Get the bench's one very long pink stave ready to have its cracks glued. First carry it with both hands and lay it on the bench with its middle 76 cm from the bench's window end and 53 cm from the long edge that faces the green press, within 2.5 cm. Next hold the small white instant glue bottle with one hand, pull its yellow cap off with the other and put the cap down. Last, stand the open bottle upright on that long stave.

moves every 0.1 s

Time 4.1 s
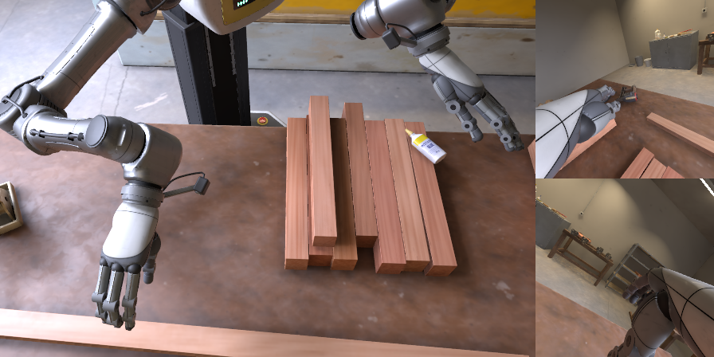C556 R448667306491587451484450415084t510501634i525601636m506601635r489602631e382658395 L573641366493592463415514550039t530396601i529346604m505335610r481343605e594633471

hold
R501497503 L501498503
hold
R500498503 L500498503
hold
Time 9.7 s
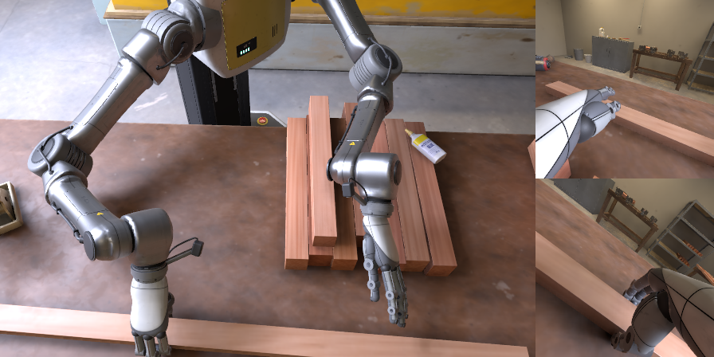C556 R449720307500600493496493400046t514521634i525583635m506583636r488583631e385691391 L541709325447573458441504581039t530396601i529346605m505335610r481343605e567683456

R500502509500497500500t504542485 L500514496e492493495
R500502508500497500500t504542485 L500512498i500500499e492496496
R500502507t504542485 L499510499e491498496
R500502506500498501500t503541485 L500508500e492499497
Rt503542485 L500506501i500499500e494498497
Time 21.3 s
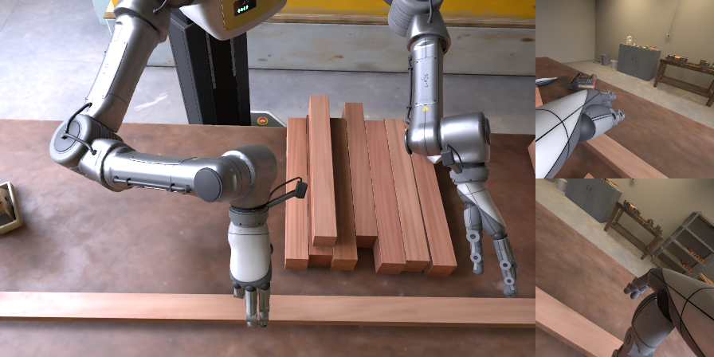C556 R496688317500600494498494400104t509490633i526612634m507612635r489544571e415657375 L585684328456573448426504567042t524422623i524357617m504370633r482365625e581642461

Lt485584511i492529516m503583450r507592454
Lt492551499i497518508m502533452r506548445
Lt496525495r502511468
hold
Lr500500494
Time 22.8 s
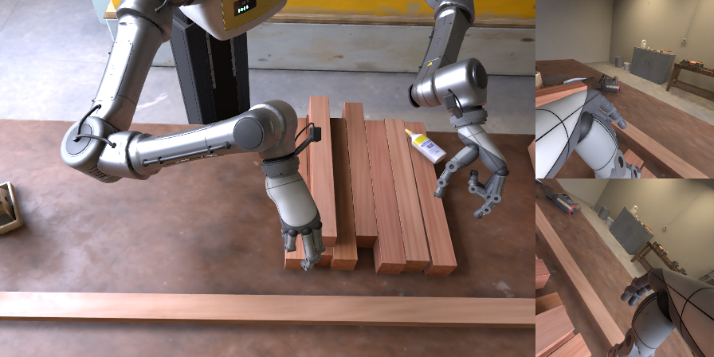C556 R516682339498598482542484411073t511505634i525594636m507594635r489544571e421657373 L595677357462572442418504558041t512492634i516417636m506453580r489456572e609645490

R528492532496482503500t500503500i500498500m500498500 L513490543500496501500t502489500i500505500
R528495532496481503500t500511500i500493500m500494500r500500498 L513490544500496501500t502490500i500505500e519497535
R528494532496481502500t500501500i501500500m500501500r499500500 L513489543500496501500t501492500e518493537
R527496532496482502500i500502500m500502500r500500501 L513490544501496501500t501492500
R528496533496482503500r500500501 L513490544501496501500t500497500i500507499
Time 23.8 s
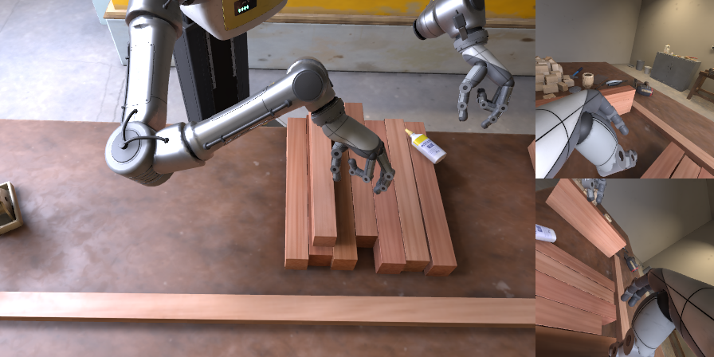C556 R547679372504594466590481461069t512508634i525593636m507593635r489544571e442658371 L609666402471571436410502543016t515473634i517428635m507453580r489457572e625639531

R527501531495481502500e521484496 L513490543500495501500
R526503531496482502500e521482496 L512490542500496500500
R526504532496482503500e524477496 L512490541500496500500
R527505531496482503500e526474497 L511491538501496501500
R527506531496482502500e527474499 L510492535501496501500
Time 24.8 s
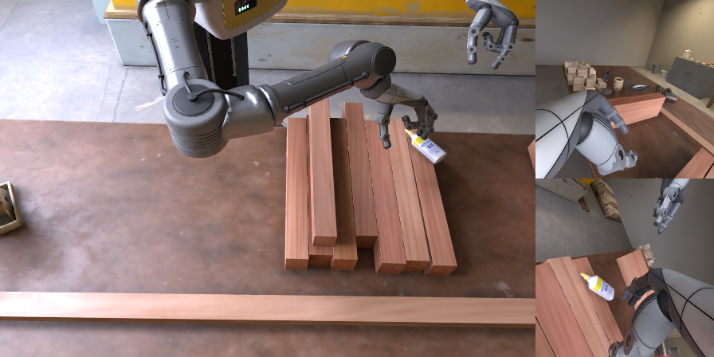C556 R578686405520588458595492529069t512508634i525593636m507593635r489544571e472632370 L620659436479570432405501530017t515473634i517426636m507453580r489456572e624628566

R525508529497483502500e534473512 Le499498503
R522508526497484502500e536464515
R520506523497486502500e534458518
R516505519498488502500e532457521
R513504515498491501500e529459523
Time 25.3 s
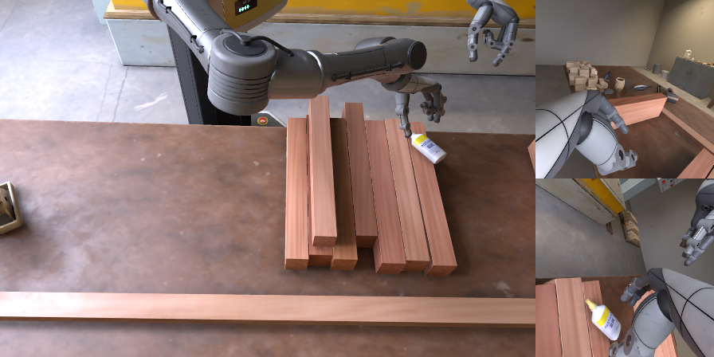C556 R590691418528587459583499555069t512508634i525593636m507593635r489544571e490613379 L621658437479570432405500530017t515473634i517426636m507453580r489456572e623627567

R508502509499494500500e519472517
hold
hold
hold
hold
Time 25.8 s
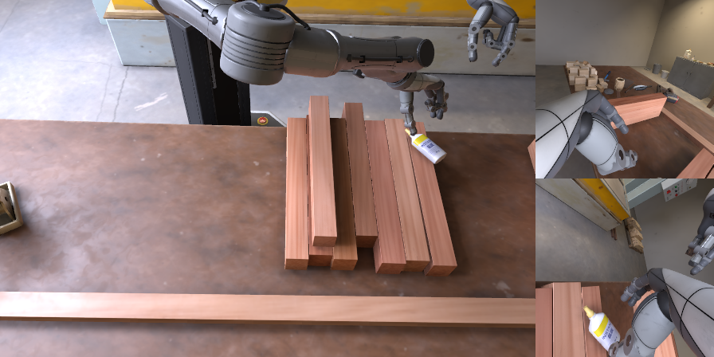C556 R593691420530587460580500560069t512508634i525593636m507593635r489544571e495605383 L620658437479571432405500530017t515473634i517426636m507453580r489456572e623627567

hold
R497499501 L498499500
hold
hold
hold
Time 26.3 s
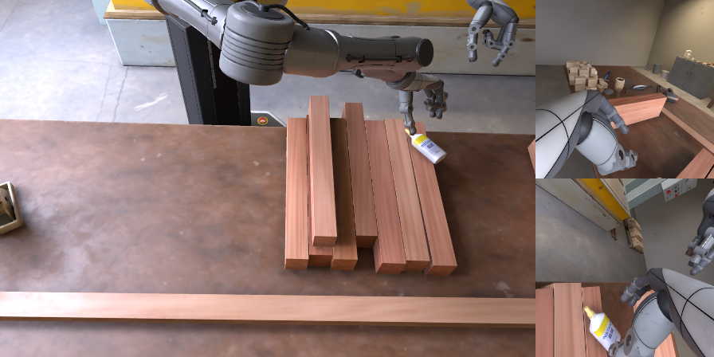C556 R592691420530587460580500560069t512508634i525593636m507593635r489544571e494605383 L620658437479570432405500530017t515473634i517426636m507453580r489456572e623627566

hold
R501507497t500503500i500498500m500498500e506499504
R504515493t501506500i500496500m500495500e511497508
R505519491500500500500i500496500e513499509
R505520490t501505500i500495500m500495500e513501509
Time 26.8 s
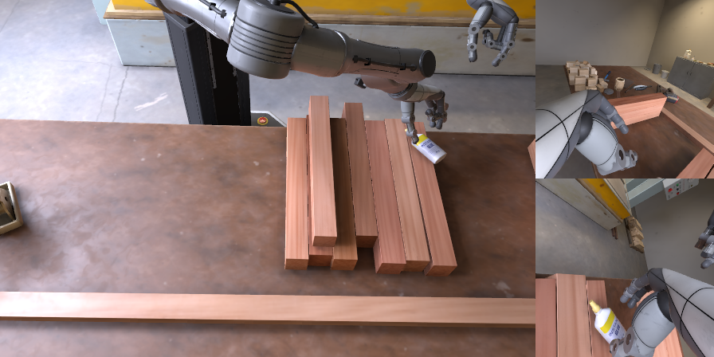C556 R595698417530587460580500560059t513514634i525589636m507589635r489544571e498605386 L620658437479570432405500530017t515473634i517426636m507453580r489456572e623627566

R505518491t501504500i500495500m500495500e514501510
R504515493t501504500i500495500m500495500e513499510
R502511495t501504500i500495500m500495500e511498509
R501508496i500495500m500495500
Rt501503500i500495500m500495500
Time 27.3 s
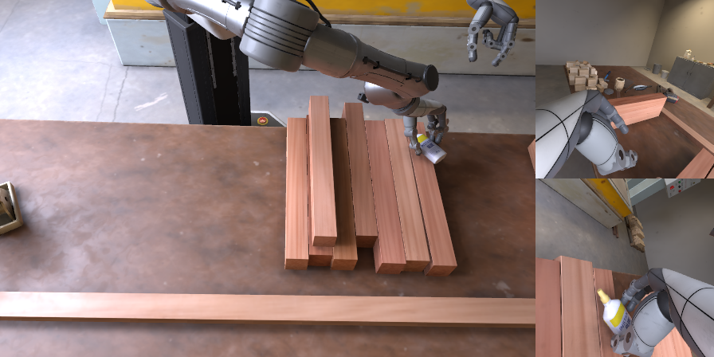C556 R597705414530587460580500560046t513519634i525581636m507581635r489544571e503605389 L620658437479570432405500530017t515473634i517426636m507453580r489456572e623627566

R498501499t501503500i500495500m500495500
Rt501504500i500495500m500495500
Ri500494500m500495500
Rt501504500i500494500m500495500
Ri500494500m500495500
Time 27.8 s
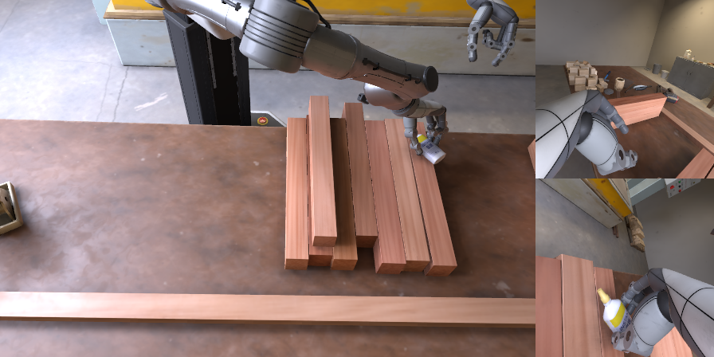C556 R597705414530587460580500560035t514523634i525573636m507573636r489544571e503605389 L620658437479570432405500530017t515473634i517426636m507453580r489456572e623627566

Rt500501500i500499500m500499500
Rt501517496i499492497m500493497r500500498
Rt503534490i498484495m499486494r500500497
Rt505544482i497478492m499480491r500500497
Rt505542483r500500497
R498499501t505543482i497476491m499478490r500500497
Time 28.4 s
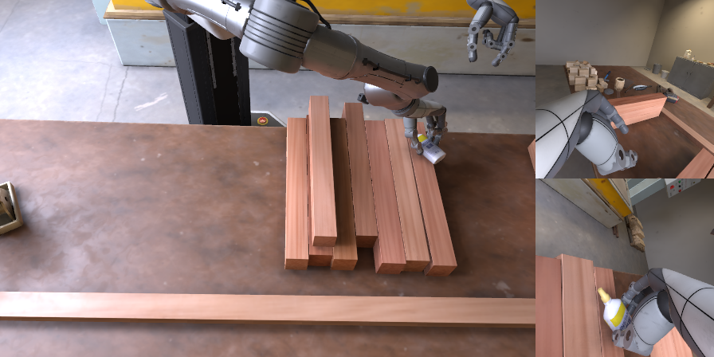C556 R597705413530587460580500559031t515526634i525573635m506573635r489544567e503605389 L620658437479570432405500530017t515473634i517426636m507453580r489456572e623627566

R498498501t505542482r500500497
R499491500503502500500t505542482r500500497e504488507
R499483500506504499500t505543482r500501497e504477511
R499475500510507498500t504542482r500501497e502469513
R497472499513509498500t504543482r500501497e501466515
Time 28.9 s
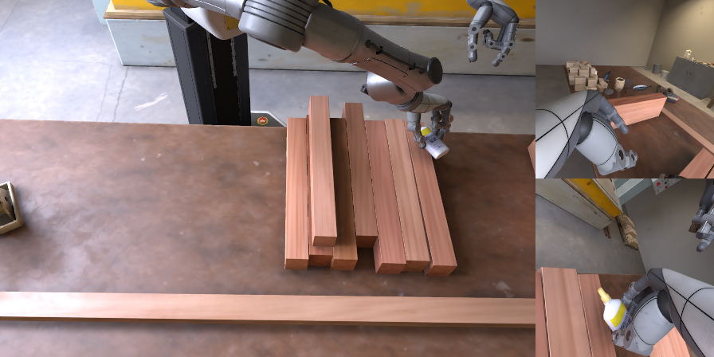C556 R597697413529590467585492553031t515526634i525573635m505572635r489545562e503597392 L620658437479570432405500530017t515473634i517426636m507453580r489456572e623627566

R496476497514510498500t504543482i498476492r500501498e498474510
R496483496515510498500t504543482e495488502
R496490495515511498500t504543482r500502499e492501493
R496493495515511498500t504543482e489508488
R496495495515510498500t504543482e487513485
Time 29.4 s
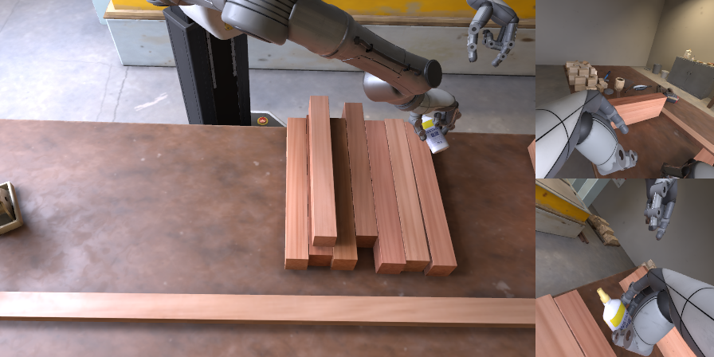C556 R596691412527595488593478531031t515526634i526572636m506572635r489547560e497592390 L620659437479570432405500530017t515473634i517426636m507453580r489456572e623627566

R496495494515511498500t504543482e485516483
R495495495516511497500t504543482e485518483
R494496496516510497500t504543482e483522482
R495496495515510498500t504543482e483524483
R495496495515511498500t503543482e483526484
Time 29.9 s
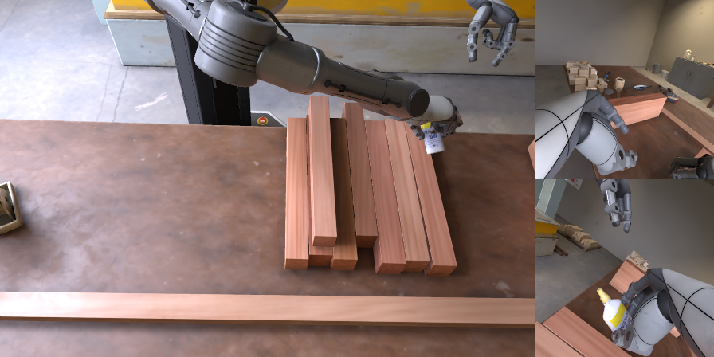C556 R595688409530595510595469504031t515526634i526572636m506572635r489547560e487602380 L620658437479570432405500530017t515473634i517426636m507453580r489456572e623627567

R495496496515511497500t503543482e479530483
R495496496515511497500t503543482e480531485
R495496495516511497500t503543482m500479491e482529488
R495496495516511497500t503543482e483528490
R495496496515511497500t503543482e484527492
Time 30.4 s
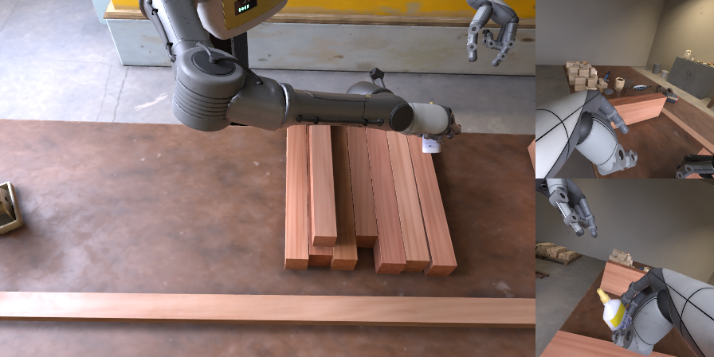C556 R593686407539587529591468475031t515526634i526572636m506572635r489547560e476618372 L620658437479570432405500530017t515473634i517426636m507453580r489456572e623627567

R495496496515511498500t503543482e483527493 L497498500
R495496496515510498500t503543482e484529494 L490497495
R495496495515510497500t503543482 L483495488
R494497495516511497500t503543482 L477495483
R494497496516511497500t503543482 L475494481
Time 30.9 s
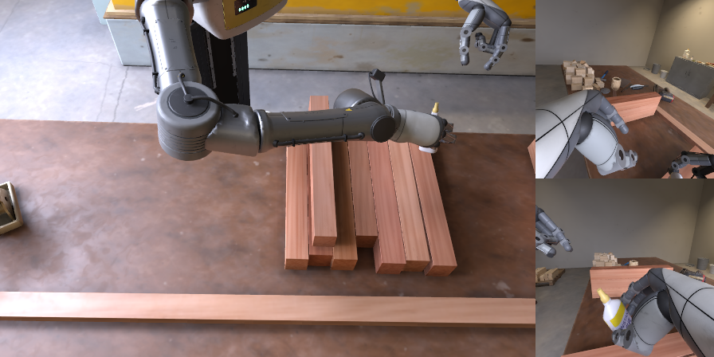C556 R592684405550575544582476449031t515526634i526572636m506572635r489547560e466633369 L613657432479570432405500530017t515473634i517426636m507453580r489456572e625628560

R495496496515511497500t503543482 L474494482
R496497497515511498500t503543482 L473494482500500500500e504502467
R495497497515511498500t503543482 L474495481
R495496497515510498500t503543482 L475496480
R496496497514510498500t503543482 L476500479
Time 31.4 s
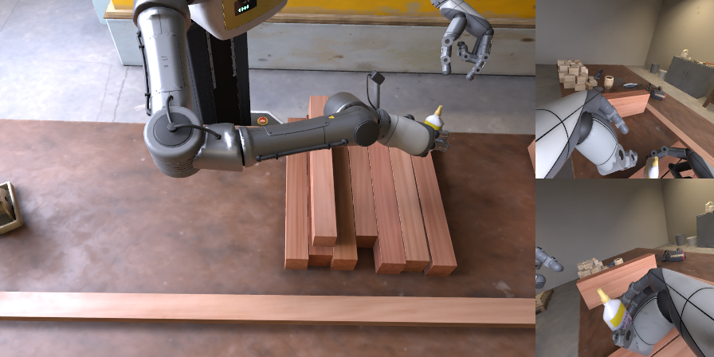C556 R590682403562559552569490429031t515526634i526572636m506572635r489547560e459648369 L600655421479570432405500530017t515473634i517426636m507453580r489456572e626631543

R497497497512509498500t503543482 L478505478
R497498499510507498500t503543482 L483510479
R497498500508506498500t503543482 L487513481e496512472
R498498500505504499500t502543482 L491513485e497510481
Rt502543482 L495511489
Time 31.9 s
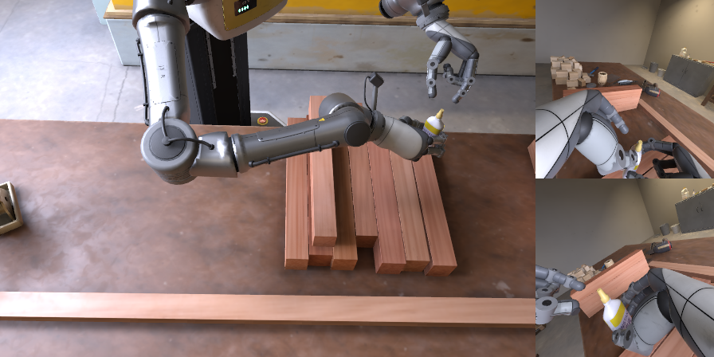C556 R589681402569550553561500421031t515526634i526572636m506572635r489547560e456656371 L593661411479571432405500530017t515473634i517426636m507453580r489456572e625637528

Rt502543482 L497505495
Rt502543482 L498501499
Rt502543482
Rt502543482
Rt502543482 L500500500t500497500i499502500
Rt502543482 L499505495t501494500i500506500
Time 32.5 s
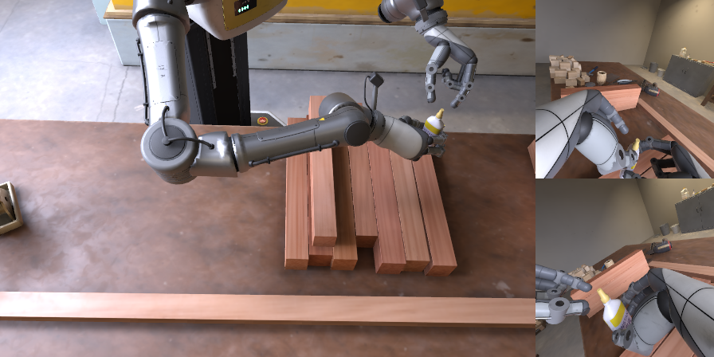C556 R589681402569550553561500421031t515526634i526572636m506572635r489547560e456656371 L592662409479571432405500530016t515472634i516427636m507453580r489456572e625638526

Rt502543482 L497509491501500500500t501494500
Rt502543482 L496510489t501495500i500507500
Rt502543482 L496508491t501496500i500506500
Rt502543482 L497504496t501496500i501506500
Rt502543482 Lt501496500i501507500
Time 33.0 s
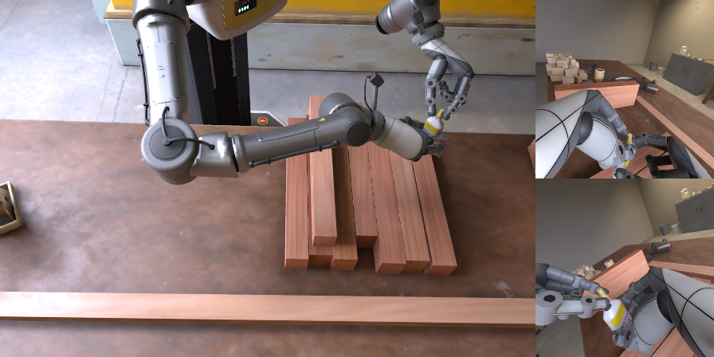C556 R589681402569550553561500421031t515526634i526572636m506572635r489547560e456656371 L591667405479571433405500530003t516464634i517437636m507453580r489456572e623642521

Rt502543482 L500499501t501496500i501507500
Rt502543482 Lt501496500i500501499
Rt502543482 Lt500496499i501507498
Rt502543482 Lt501489496i502513495m500500498r500500497
Rt502543482 Lt501483494i503520493m500500496
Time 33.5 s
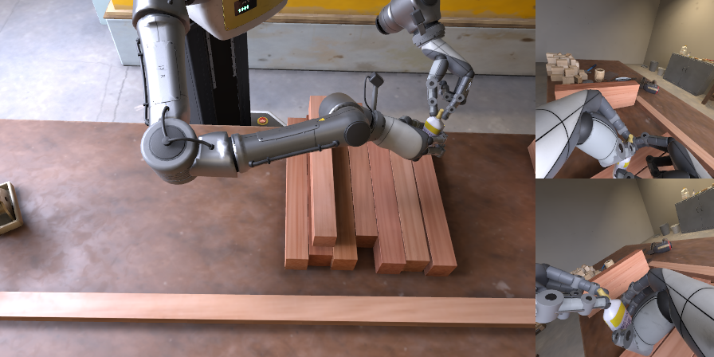C556 R589681402569550553561500421031t514526634i526572636m506572635r489547560e456657371 L591667405479571433405500530000t517462634i518440636m506453579r489456570e623642521

Rt502543482 Lt502482493i504521491r500500497
Rt502543482m500479491 Lt502481494m500500497r500500497
Rt502543482 Lt502481493m500500497r500500497
Rt502542482 Lt502485495i493514494m500500497r500500497
Rt502542482i496476491 Lt503487495i492511495m500500497r500500497
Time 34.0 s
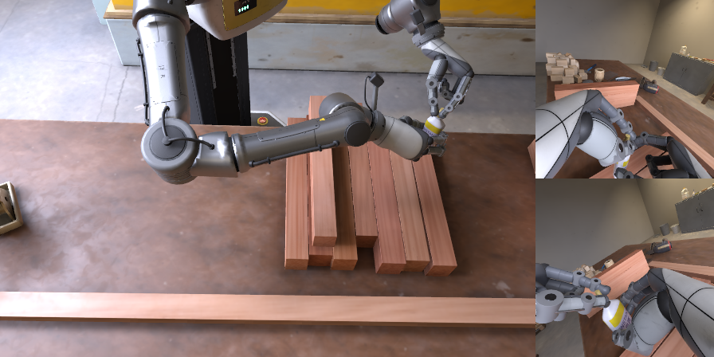C556 R589681402569550553561500421031t514526634i526572636m508572635r489547560e456656371 L591667405479571433405500530000t517459633i522445635m507453573r489456565e623642521

Rt502542482 Lt503486495i495513495m500500497r500499497
Rt502543482 Lt501487495i501513494m500500497r500499497
Rt502544482m498480492 Lt500489496m500500497r500499497
Rt502544482 Lt501489496i500514494m500499497r500499498
Rt502544482 Lt500489496i498513494
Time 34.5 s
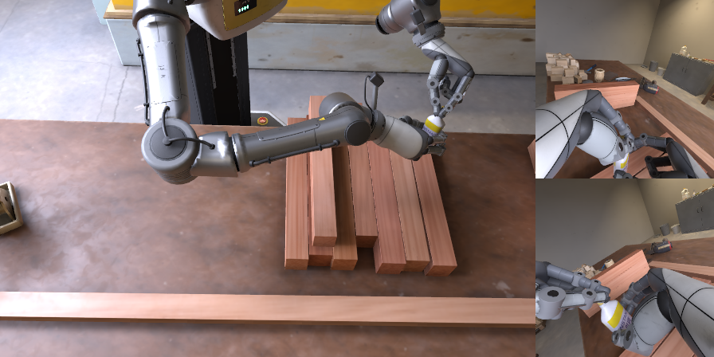C556 R589681402568550553561500421031t514525634i525571635m508572635r489547560e456657371 L591667405479571433405500530000t518454632i520448634m507452569r489455561e623642521

Rt502544482 Lt500488495i499514493m500499499r500498499
Rt502544481i497478492 L499499502t500489496i502514494
Rt502544481 L499497502t500489496
Rt502544481 L499493501t501488495
Rt502544481 L499485501t501487495
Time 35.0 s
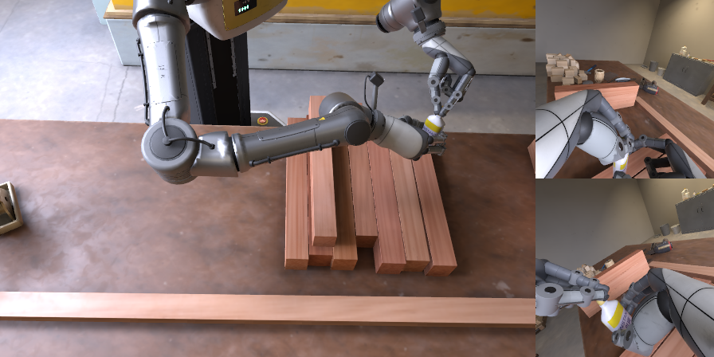C556 R589681402569550553561500421031t514525634i525571635m508572635r489547560e456657371 L591665405479571433405500530000t518455633i521447635m507452568r489453560e623641521

Rt502544482i498478492 L502478502t500489496i499513494e502485501
Rt502544482 L513477502500501500500t500495499i498508497m500499499e503482507
R497499500t502543482 L526481501t500492498i500510496e504484514
R491499495500502500500t502543482 L538493502500502500500t501488496i503513495e504493521
R491499494t502543482m497479491 L527501502t501486495i503516494e503499517
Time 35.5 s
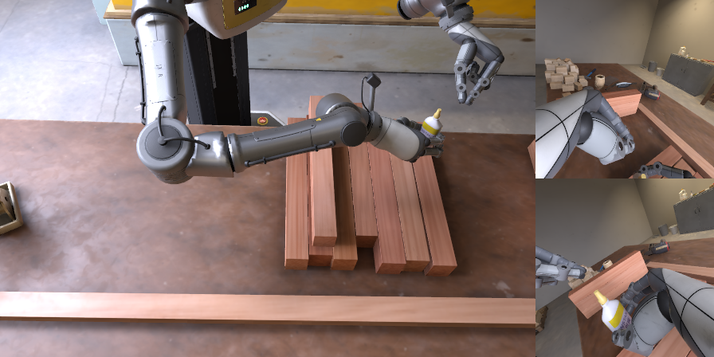C556 R587681400570550552560500420031t514525634i526571635m508572635r489547560e454656371 L603657405477571434405500532000t517457634i520446635m507451567r489453560e625634527

Rt502544482 L509501502499501500500t501484494i502517492
Rt502544482 L500500501t501484494i501518492
R499499501t503544482 Lt503485494i503516493
Rt503544482 Lt501494498i500507497m500499498r499499498
R499499501t502544482 L498499501t501498499i501503499
Rt502544482 L495500503t499503499i500496500m500501503r500501502
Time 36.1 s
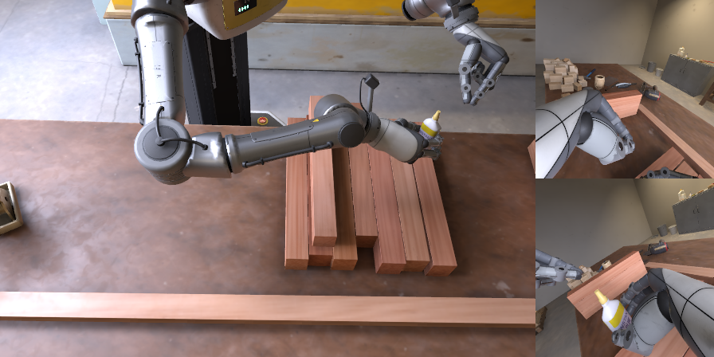C556 R587681400570550552560500420031t514525634i526571635m507572635r489547560e453656371 L604657405477571433405500532000t517458634i519446635m507450566r489452559e625634529

Rt502544482 L490502504499499501500t498511500i498486501m500503510r501503508
Rt502544482 L487503505t498514501i498481501m500504511r501503510
Rt502544482 L484504506499499501500t498511501m500501509r500501506
Rt502544482 L482505506498499501500i499492500m500500505r500501505
Rt502544482 L481505506498499501500t500501500
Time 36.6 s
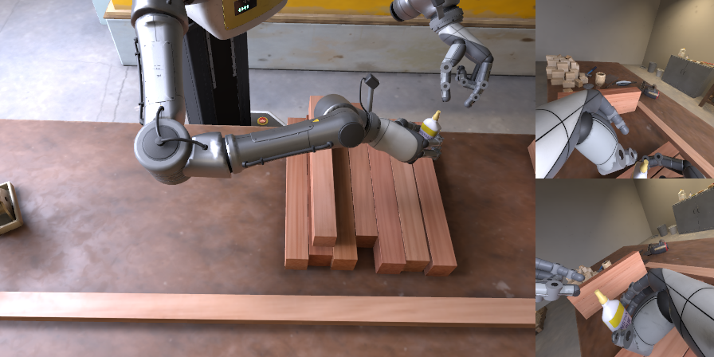C556 R587681400570550552560500420031t514525634i526571635m507572635r489547560e453656371 L597660408477569431405499531015t515471634i517427636m507453579r489456569e625638528

Rt502544482 L482507504499499501500
Rt502544482 L484508501499499501500m500500501
Rt502544482 L489508496e498507491
Rt502544482 L493509493
Rt502544482 L496508493t500499500
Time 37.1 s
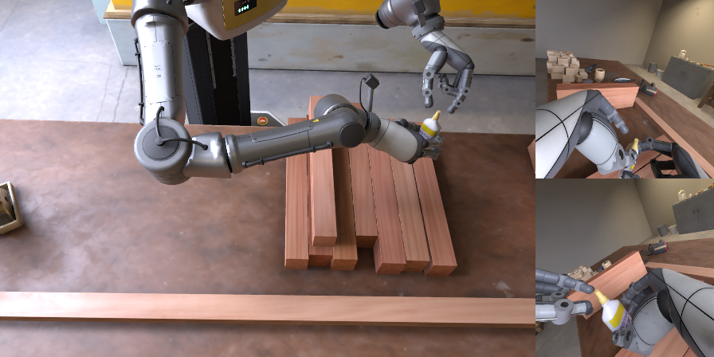C556 R587681400570550552560500420031t514525634i526571635m507572635r489547560e453656371 L590664407477568430404498530016t515471634i516426636m507453580r489457571e624642524

Rt502544482 L497506494
Rt502544482 L497505495
Rt502544482 L498503497
Rt502544482 L498501499
Rt502544482 L499500500
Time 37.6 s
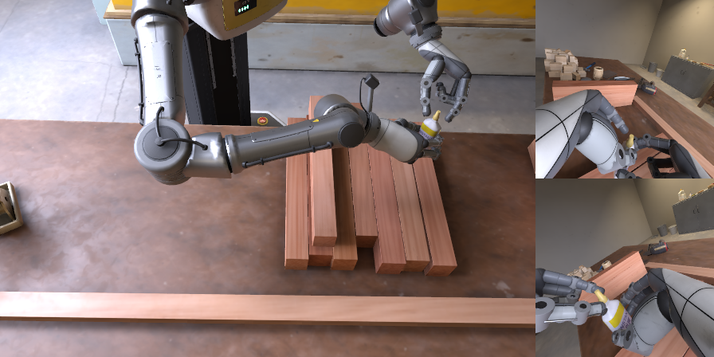C556 R587681400570550552560500420031t514525634i526571635m507572635r489547560e453656371 L589667404477568430404498530015t515471634i516426636m507453580r489457571e623644521

Rt502544482
Rt502544482
Rt502544482 Lt500499500i500503500
Rt502544482 Lt501496500i500505500
Rt502544482 Li500505500
Rt502544482 Lt500497500i500506500
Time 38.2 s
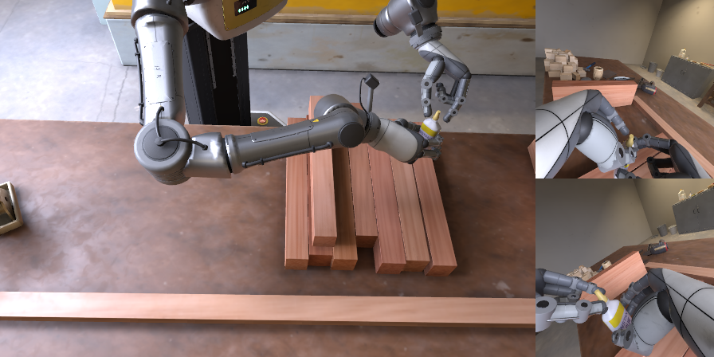C556 R587681400570550552560500420031t514525634i526571635m507572635r489547560e453656371 L589667404477568430404498530010t516467634i517430636m507453580r489457571e623645521

Rt502544482 L499499501t500497500i500506500
Rt502544482 Lt501497501i501506500
Rt502544482 Lt501497500i501506500
Rt502544482 Lt501496500i501506500
Rt502544482 Lt501495500i501506500
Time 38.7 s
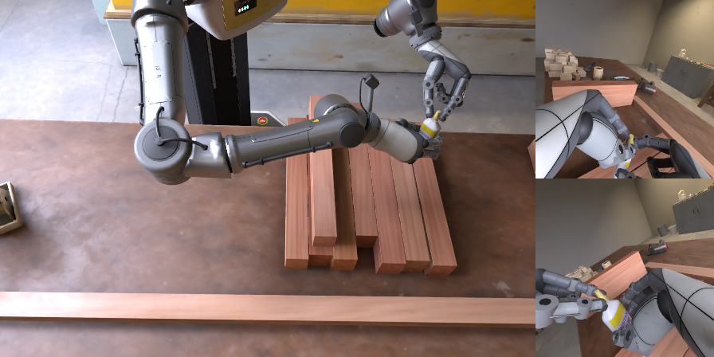C556 R587681400570550552560500420031t514525634i526571635m507572635r489547560e453656371 L589667404477568430404498530002t516463634i517438637m507453580r489457571e623645521

Rt502544482 Lt500499500i500503499
Rt502544482 Lt501493497i501510496m500500498r500500499
Rt502544482 Lt503486495i503517493m500500496r500500497
Rt502544481 Lt504481493i504520492
Rt502544481 Li503519492m500500497r500500497
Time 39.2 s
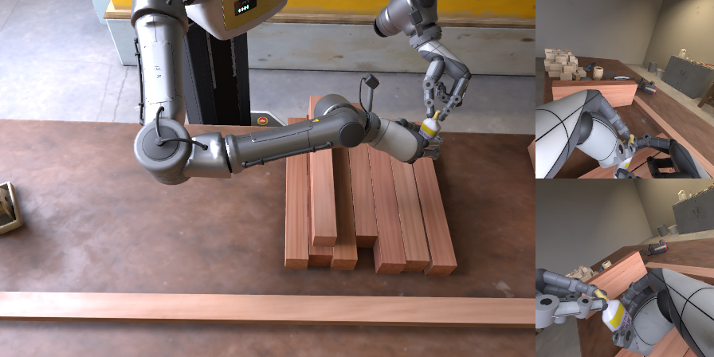C556 R587681400570550552560500420031t514525634i526571635m507572635r489547560e453656371 L589667404477568430404498530000t516462634i521441636m507453577r489456569e623645521

Rt502544482 Lt502482494i501520492m500500497r500500497
Rt502544482 Lt502482494m500500497r500500497
Rt502544482 Lt502482494m500500497r500500497
Rt502544481 Lt503481493i491516492m500500497r500499497
Rt502544481
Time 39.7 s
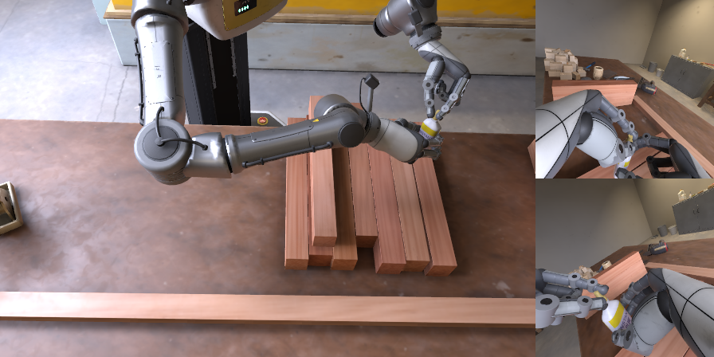C556 R587681400570550552560500420031t514525634i526571635m507572635r489547560e453656371 L589667404477568430405498530000t517461634i528445635m507453572r489456564e623645521

Rt502544481 Lt505482493i494518491m500500497r500499497
Rt502544481 Lt505483494i499517492m500500497
Rt502544481 Lt501487495i501512494m500499497r500499498
Rt502544481 Lt500491497i502513494r500498499
Rt502544481 Lt500491497m500499499
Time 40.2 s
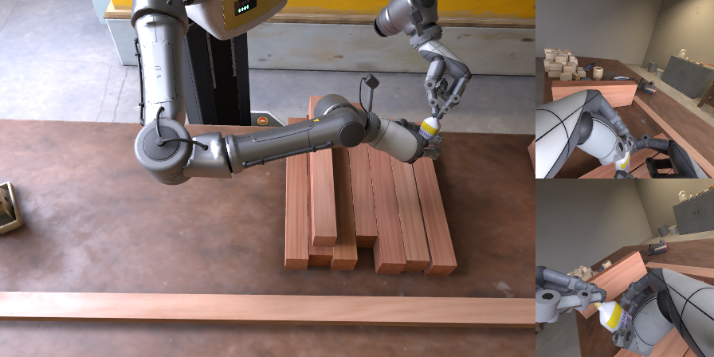C556 R587681400569550552560500420030t514525634i526571635m506572635r489547560e453657371 L589667404477568430405498530000t518453631i522446634m507452568r489454561e623644521

Rt502544481 Lt500491496
Rt502544481 Lt500490496m500499500
Rt502544481 Lt498507502i492496501m500501512r500503511
Rt502544481 Lt499503501i493499500
Rt502544481 Lt500495499i496507497m500501507r500502506
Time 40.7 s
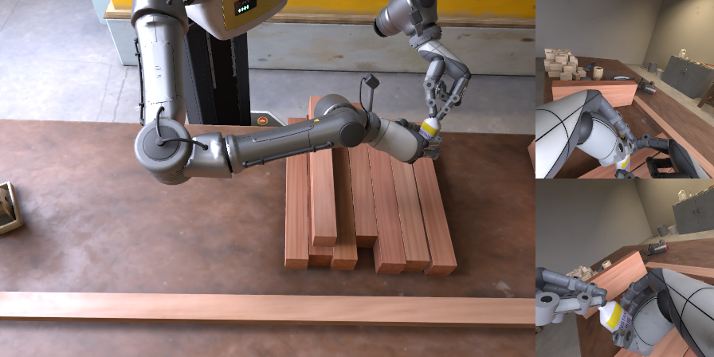C556 R587681400569550552560500420030t514525634i526570635m506572635r489547560e453656371 L589667404477568430404498530000t517458633i520444635m507453577r490456569e623645521

Rt502544481 Lt501486495i501515493m500500497r500500497
R499499501500500500500t502544481 L499499501t501486495i502515493m500500496r500500497
Rt502544481 Lt501486495i502515493m500500497r500500497
Rt502544481 Lt501487495m500500497r500500497
Rt502544481 Lt501487495m500500497
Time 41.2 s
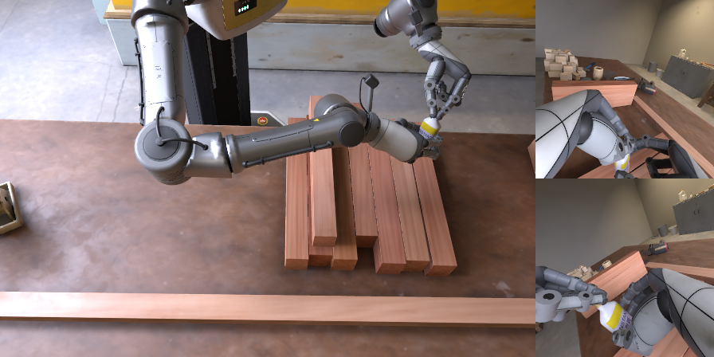C556 R587681400569550552560499420030t514525634i526570635m506572635r489547560e453657371 L589667404477568430404498530000t517457633i518446634m507453574r490456566e623645521

Rt501544481 Lt501487495m500500497r500499497
Rt501544481 Lt500494499i501504498m500500502r500500502
Rt501544481 Lt499502501i499496501m500502504r500501506
Rt501544481 Lt499507501i499492501m500502505r500501506
Rt501544481 Lt498510501i498490501m500500503r500500504
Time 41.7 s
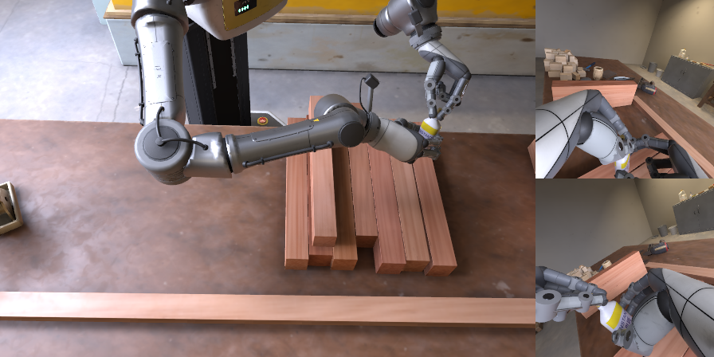C556 R587681400569550552560500420030t514525634i526571635m506572635r489547560e453656371 L589667404477568430405498530000t517459634i518442635m507455576r490457569e623645521

Rt501543481 Lt498512500i498487500m500500502r500500502
Rt501543481 Lt499509500i499486499m500499502
Rt501543482 Lt499505500i499493500m500499502
Rt501543482 Lt500501500
Rt501543482 Li500501500m500499502
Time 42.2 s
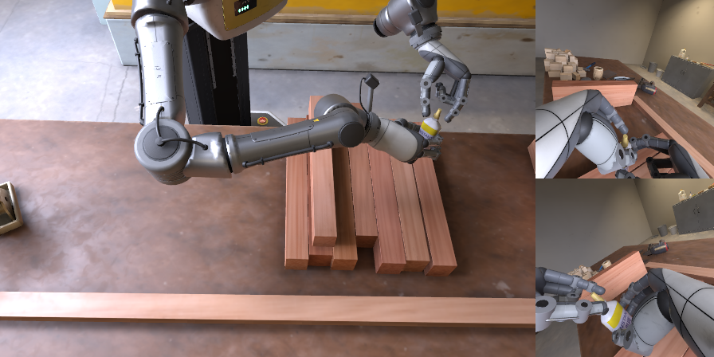C556 R587681400569550552560500420030t515526634i526571635m506572635r489547560e453656371 L589667404477568430404498530014t515471634i516427635m507453580r490457571e623645521

Rt501543482 Li500502500
Rt501543482
Rt501543482
Rt501543482 L500499502499500501500
Rt501543482 L501500503498500502500
Rt501543482 L502501504496500504500
Rt501543482 L503502505495499506500
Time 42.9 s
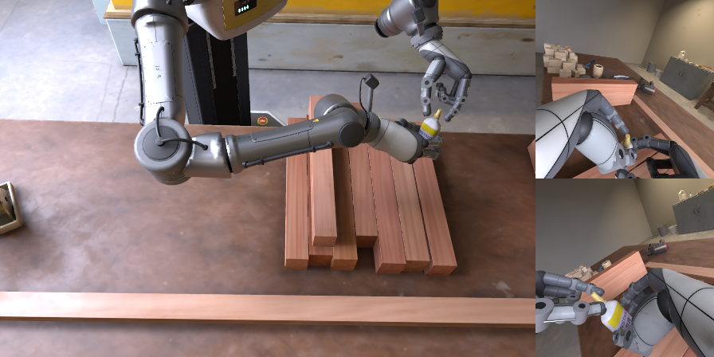C556 R587681400569550552560500420030t514525634i526571635m506572636r489547560e453656371 L590667405474564427405495530014t515471634i516428635m507453580r490457571e623646523

Rt501543482 L503502506494499507500
Rt501543482 L503501506494500506500
Rt501543482 L502502505495500505500
Rt501543482 L501501504497500504500
Rt501543482 L500500503498500503500
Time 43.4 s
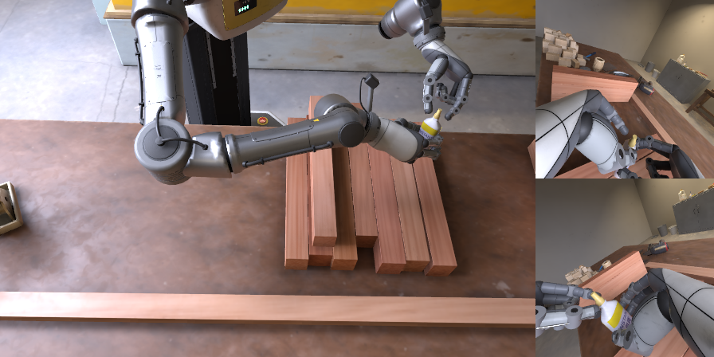C556 R587681400569550552560500420030t514525634i526571635m506572636r489547560e453656371 L591668407469555423405488530014t515471634i516428635m507453580r490457571e623652530

Rt501543482
Rt501543482
Rt501543482
Rt501543482
Rt501543482 L499499500500500499500t500498500i500503500
Rt501543482 L498498499501500497500t501496500i501505500
Rt500543482 L497498498502500496500i501505500
